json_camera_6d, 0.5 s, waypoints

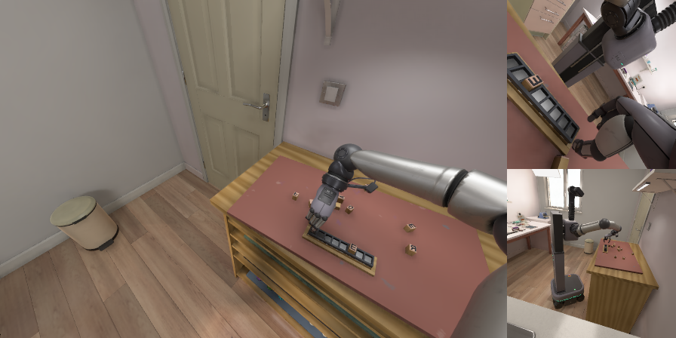R 180 154 506, -9 73 68, -59 51 -63, 22, tips 13 15 104, 13 63 105, 5 37 62, -8 34 55. Base. Head 0 40. Camera 1373, 0 -76 -64
{"arm": {"position": [0.180, 0.154, 0.506], "rotation": [0.801, 0.456, -0.388, -0.592, 0.508, -0.626], "gripper": 0.022, "thumb": [0.013, 0.015, 0.104], "index": [0.013, 0.063, 0.105], "middle": [0.005, 0.037, 0.062], "ring": [-0.008, 0.034, 0.055]}, "base": [0.000, 0.000, 0.000], "head": [0.000, 0.699]}

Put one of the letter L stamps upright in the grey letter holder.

{"arm": {"position": [0.182, 0.144, 0.518], "rotation": [0.247, 0.954, -0.170, -0.949, 0.202, -0.242], "gripper": 0.013, "thumb": [0.013, 0.020, 0.104], "index": [0.013, 0.059, 0.105], "middle": [0.005, 0.036, 0.061], "ring": [-0.008, 0.033, 0.055]}, "base": [0.000, 0.000, 0.000], "head": [0.001, 0.700]}
